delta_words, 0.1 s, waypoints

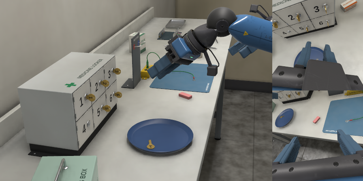R 340 386 1201, -81 54 -21, -10 22 97, 94. L 47 361 954, -74 66 17, 50 37 78, 34. Camera 526, -1 40 92, 100 3 0

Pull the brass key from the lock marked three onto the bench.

R right 0 L left 40 up 10 away 52 tipaway 23 ccw 13 tipleft 1 close 4
